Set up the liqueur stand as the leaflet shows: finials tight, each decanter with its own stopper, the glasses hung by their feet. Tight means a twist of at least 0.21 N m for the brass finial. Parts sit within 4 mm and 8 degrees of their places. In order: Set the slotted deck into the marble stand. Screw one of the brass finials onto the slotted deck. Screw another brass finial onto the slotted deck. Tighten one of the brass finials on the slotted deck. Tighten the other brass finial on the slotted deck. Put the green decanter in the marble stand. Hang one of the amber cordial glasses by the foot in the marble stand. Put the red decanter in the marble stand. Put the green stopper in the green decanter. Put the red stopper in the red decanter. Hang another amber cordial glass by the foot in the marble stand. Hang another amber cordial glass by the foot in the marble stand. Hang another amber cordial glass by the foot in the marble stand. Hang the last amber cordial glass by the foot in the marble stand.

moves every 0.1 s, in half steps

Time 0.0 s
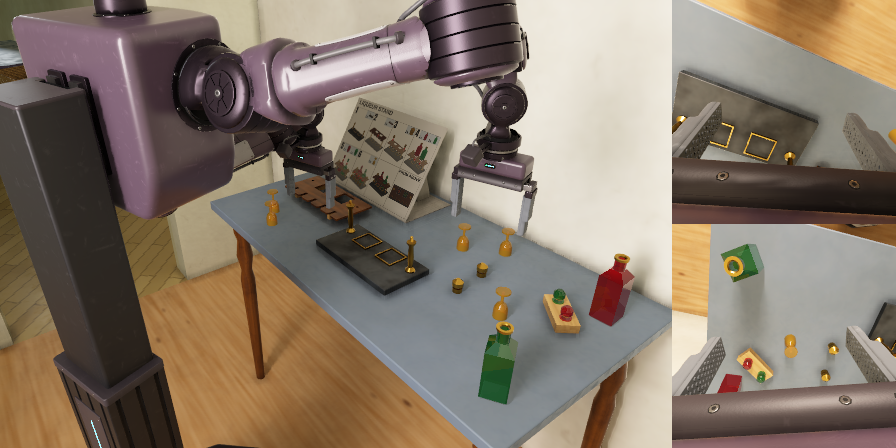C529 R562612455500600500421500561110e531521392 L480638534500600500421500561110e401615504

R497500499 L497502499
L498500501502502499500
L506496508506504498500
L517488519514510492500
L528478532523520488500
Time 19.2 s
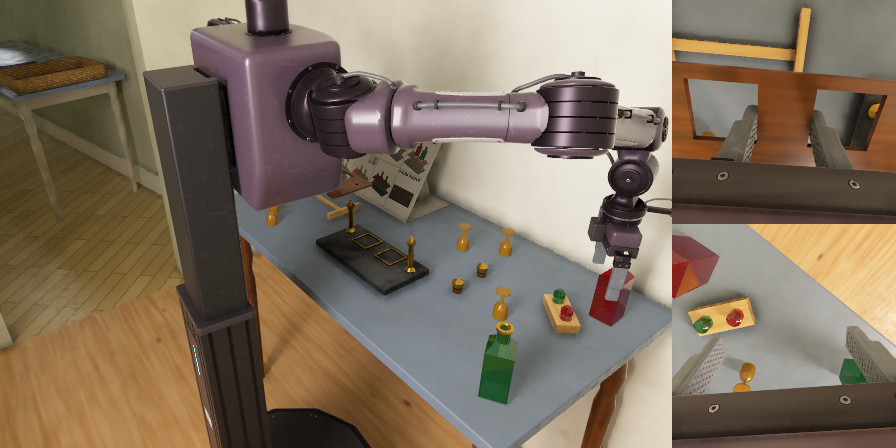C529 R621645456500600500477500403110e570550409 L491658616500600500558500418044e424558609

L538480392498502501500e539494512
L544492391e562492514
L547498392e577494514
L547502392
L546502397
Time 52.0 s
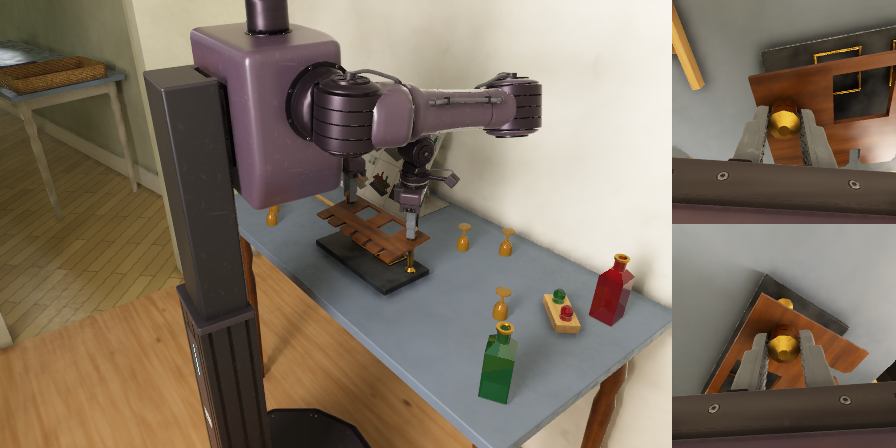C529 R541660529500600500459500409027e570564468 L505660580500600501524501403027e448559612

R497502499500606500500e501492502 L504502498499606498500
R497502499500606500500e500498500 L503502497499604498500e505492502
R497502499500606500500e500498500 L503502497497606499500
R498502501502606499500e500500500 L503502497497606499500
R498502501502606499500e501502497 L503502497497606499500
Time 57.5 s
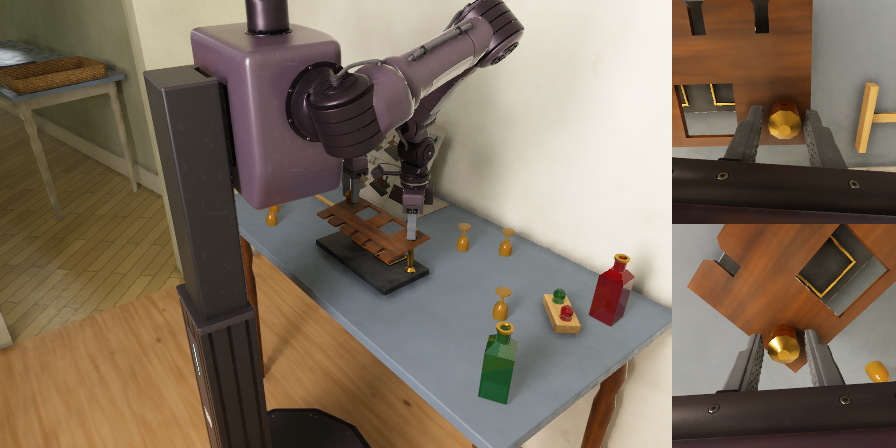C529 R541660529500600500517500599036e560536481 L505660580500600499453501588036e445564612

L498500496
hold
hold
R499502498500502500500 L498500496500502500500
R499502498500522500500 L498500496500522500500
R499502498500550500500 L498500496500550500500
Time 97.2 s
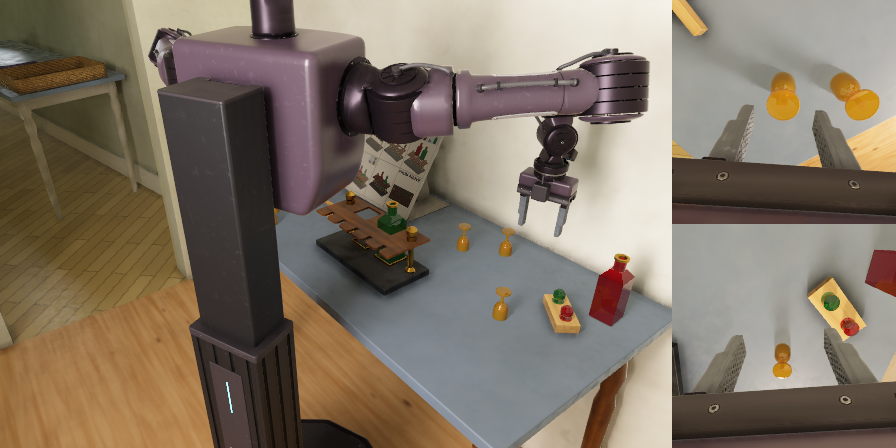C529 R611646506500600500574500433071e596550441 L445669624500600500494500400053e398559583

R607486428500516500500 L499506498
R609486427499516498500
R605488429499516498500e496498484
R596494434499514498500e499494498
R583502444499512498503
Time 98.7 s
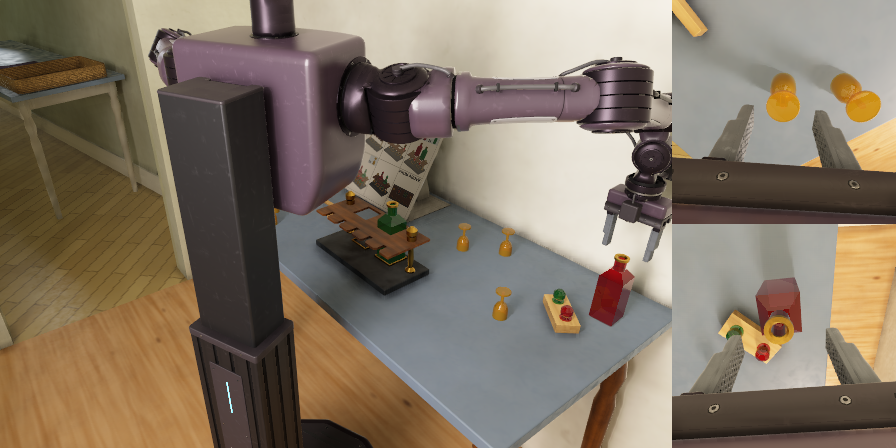C529 R645647484500600500561500421074e595552436 L445670624500600500493500400053e398560583

R497518503500498500500 L500512500
R497536508e505518513 L500524500
R498548505e506526515 L502526499
R498554501 L502520499500500500460
R499556498502500499500 L500512500500500500460
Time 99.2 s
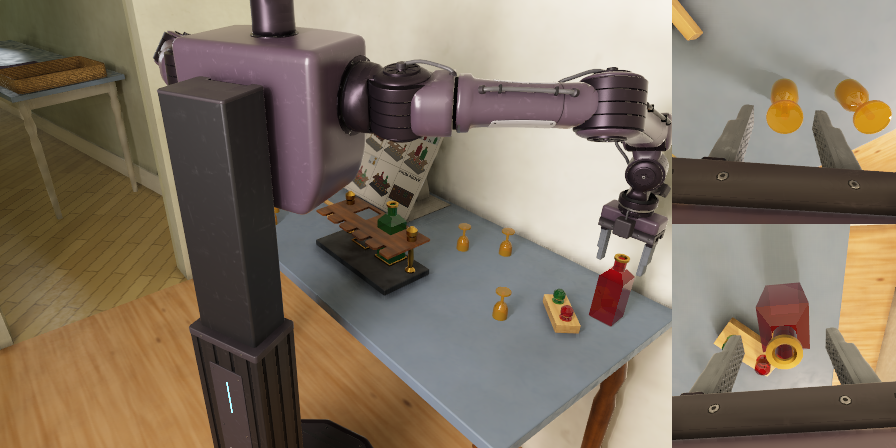C529 R645657485500600499562500421074e596556440 L445674624500600500493500400053e400562584

R499554498 L497506497500500500460
R497544499
R497532499
R499516498 L500502500500500500463
hold
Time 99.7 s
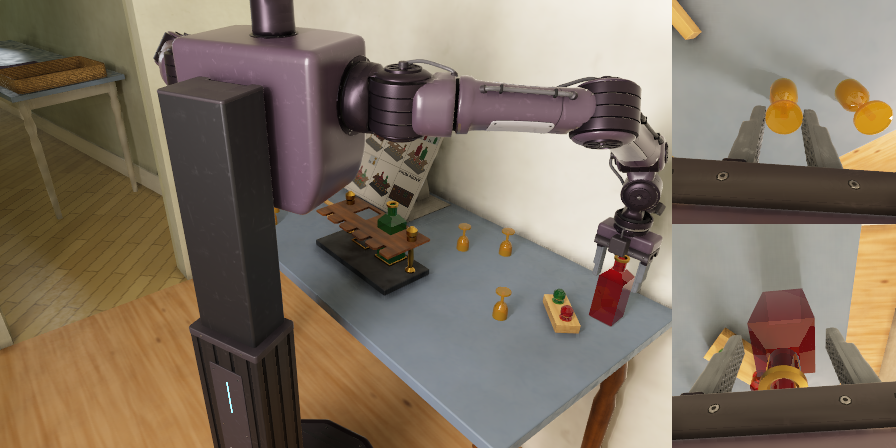C529 R645667485500600500562500421074e596560443 L445675624500600500493500400032e401562584

hold
R497500499500500500460
R497502499500500500460
R497502499500500500460
R499502498500500500460
R499500498500500500460
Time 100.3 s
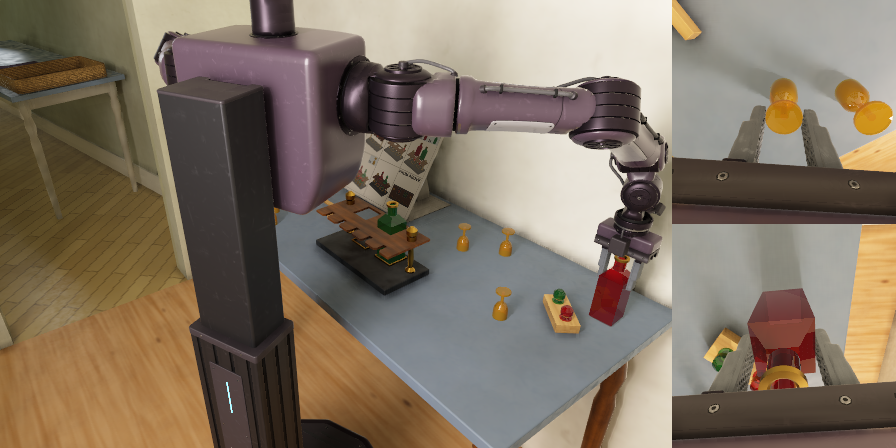C529 R645668485500600500562500421052e596560443 L445675624500600500493500400032e401562584

R499500498500500500490
R499500498500500500490
R499500498500500500490
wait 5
R494476502
R486452508
R466432527
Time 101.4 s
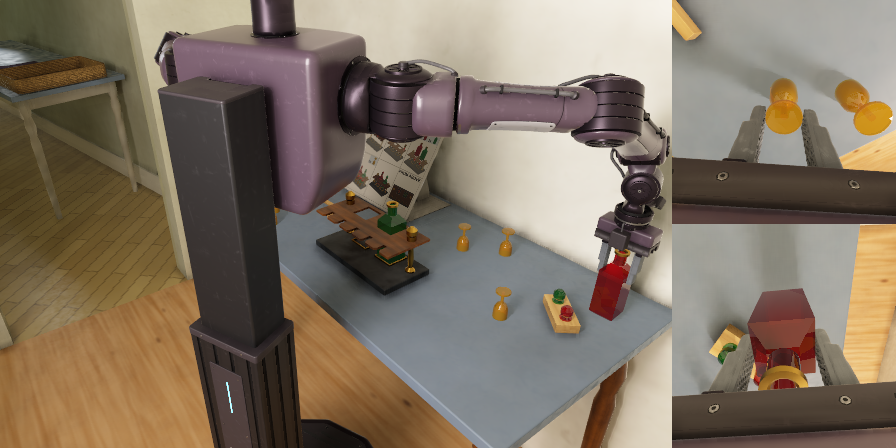C529 R644663486500600500562500421052e596558441 L445675624500600500493500400032e401562584

R443424545
R426426561
R416436569500502500500
R410442571e502480514
R409442572e504476524
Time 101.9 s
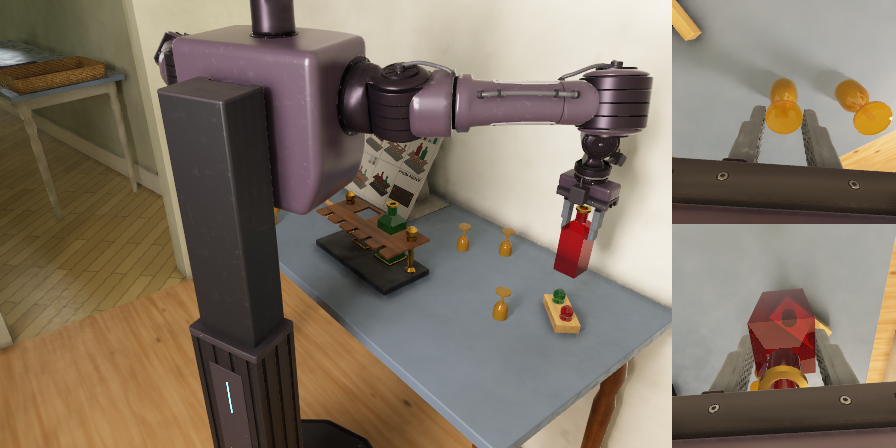C529 R624644502500600500561500421052e596553438 L445675624500600500493500400032e401562584

R407442575e506480534
R407444573501502502500e504468546
R407446573e500450558
R407448575e496444564
R403460574500502500500e492448575
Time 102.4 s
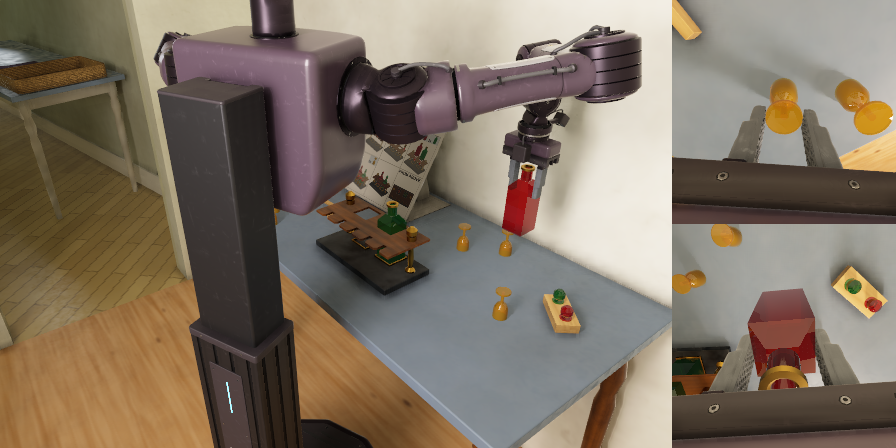C529 R599629523500600500560500420052e596542451 L445675624500600500493500400032e401562584

R400472573e489464583
R399488574e484470587
R397498575e475468592
R396506573500502500500e469478597
R395508571e464492597
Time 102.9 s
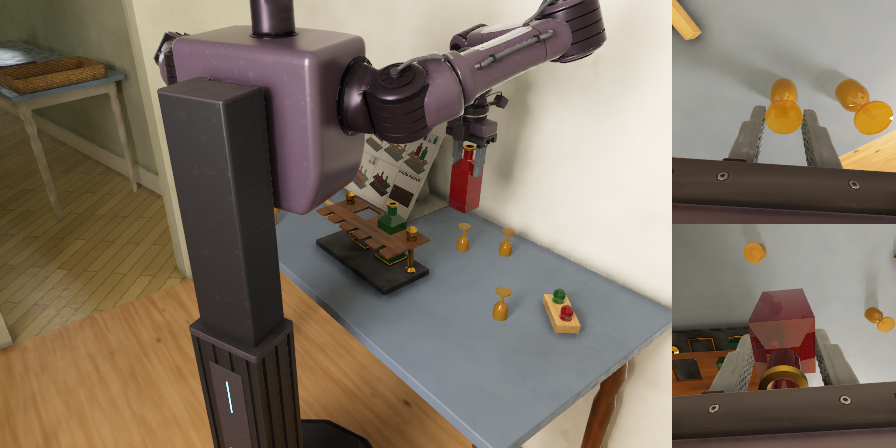C529 R571626544500600500559500419052e590534476 L445675624500600500493500400032e401562584

R396510573e460504597
R396510573503502501500e451506596
R395510571e442504591
R393510566
R386510549500502500500
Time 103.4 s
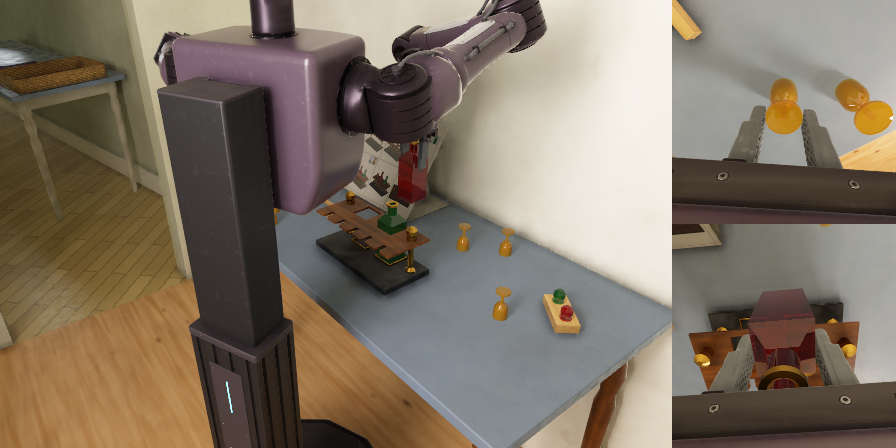C529 R541629564500600500558500418052e575535502 L445675624500600500493500400032e401562584

R384512528
R394518500
R414526479
R451534481
R484534492
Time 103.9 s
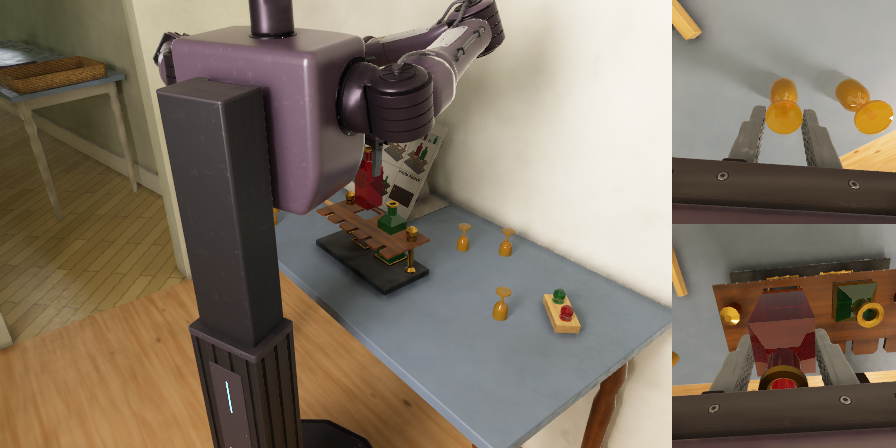C529 R516635565500600500557500418052e563541514 L445675624500600500493500400032e401562584

R500522496
hold
hold
hold
hold
R502502499
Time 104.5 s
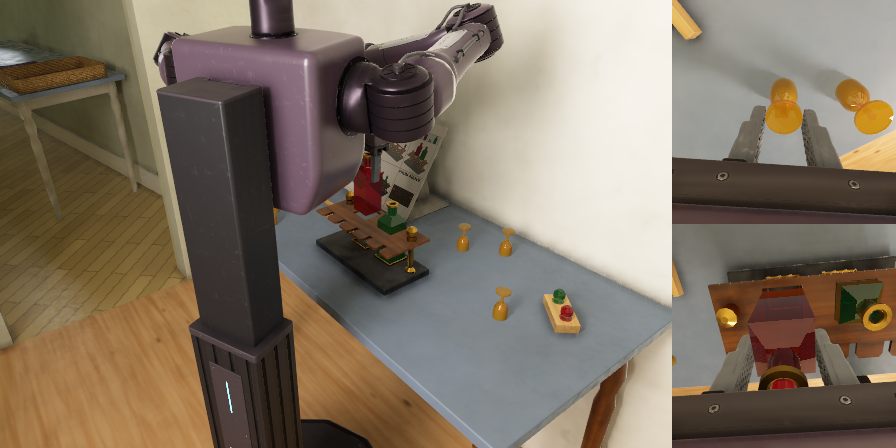C529 R516638564500600500557500418052e563542514 L445675624500600500493500400032e401562584

R500506500
R499508498
R499508498
R501510497
R501510497
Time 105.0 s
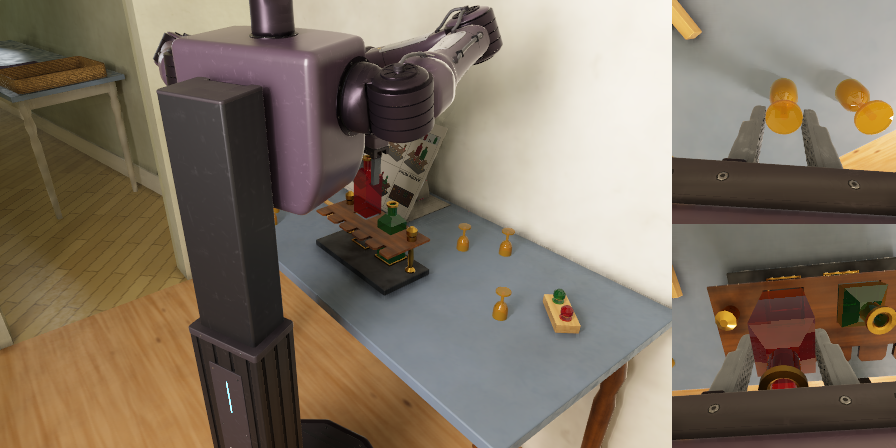C529 R516640565500600500557500418052e563543515 L445675624500600500493500400032e401562584

hold
hold
hold
R498524496
R501548497
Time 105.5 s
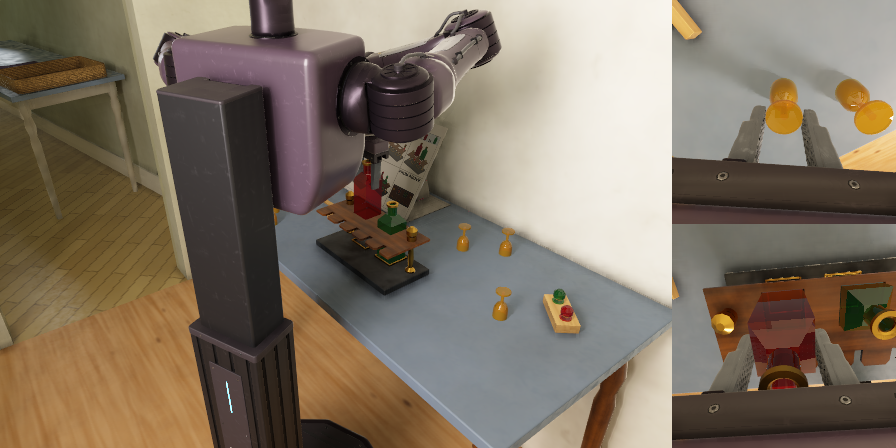C529 R516645565500600500557500418052e563545515 L445675624500600500493500400032e401562584

R501562497e493530509
R501566497e491532510
R499562498e493534509
R499552498e492528508
R501538497
